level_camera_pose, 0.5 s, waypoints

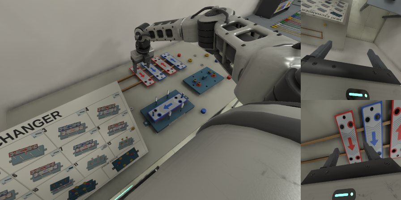R -49 443 573, -10 99 14, 82 0 57, 74. L -516 -23 8, 0 100 0, -81 0 -59, 110. Base. Head -36 52. Camera 1329, 0 79 61, 100 0 0
R488611393490599514582500557074 L371494252500600500419500441110 B500500500 E500500

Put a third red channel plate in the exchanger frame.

R487621393490598514581500558074
